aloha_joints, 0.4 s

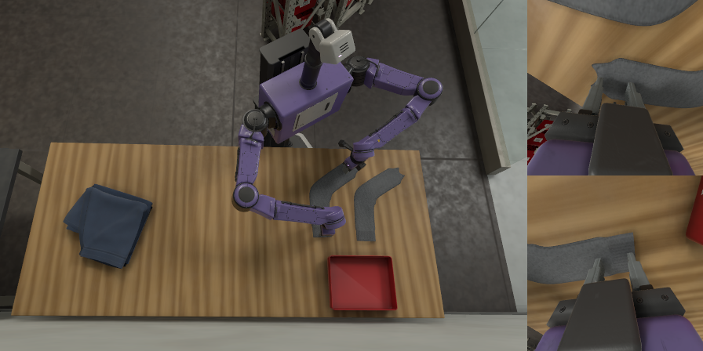R joints 90 44 82 97 -60 -99 24, 521 -181 826, 0 0 -100, 86 -51 -1, 44. L joints 103 38 69 126 -63 -88 116, 360 83 827, 0 0 -100, 7 -100 0, 41. Torso joints 668. Base. Camera 590 -581 2274, -26 20 -94, 53 85 4
[1.803, 0.657, 1.204, 2.207, -1.107, -1.532, 2.029, 0.44, 1.572, 0.773, 1.435, 1.694, -1.053, -1.727, 0.419, 0.47, 0.668, 0.000, 0.000, 0.000]

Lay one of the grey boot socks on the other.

[1.780, 0.646, 1.189, 2.199, -1.147, -1.511, 2.030, 0.44, 1.554, 0.772, 1.424, 1.691, -1.080, -1.698, 0.406, 0.47, 0.668, 0.000, 0.000, 0.000]
